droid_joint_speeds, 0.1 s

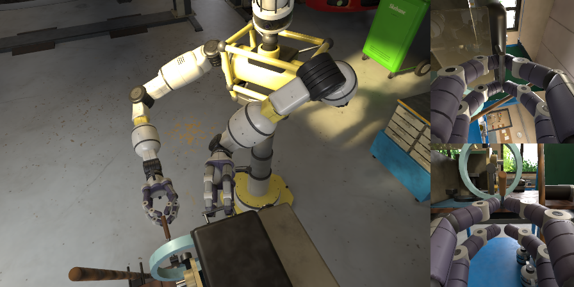R joints 59 39 -84 91 64 21 91, 882 -36 948, 59 80 14, 81 -59 0, 6, tips 29 -16 235, 29 16 235, -29 16 234, -29 -16 234. L joints 130 2 -143 108 -140 104 134, 865 249 1248, 83 53 19, -11 -17 98, 0, tips 30 9 233, 29 -8 233, -29 -13 234, -29 13 233. Torso joints 612. Camera 1267 546 2051, -56 -42 -71, -57 82 -3

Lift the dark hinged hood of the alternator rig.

[0.00, 0.00, 0.00, 0.00, 0.00, -0.01, 0.00, 0.97, 0.000, 0.000, 0.000, 0.000, 0.000, 0.000, 0.000, 0.000, 0.000, 0.000, 0.000, 0.000, 0.37, 0.34, 0.28, -0.02, 0.28, -0.46, -0.38, 1.00, 0.000, 0.000, 0.000, 0.000, 0.000, 0.000, 0.000, 0.000, 0.000, 0.000, 0.000, 0.000, 0.000]
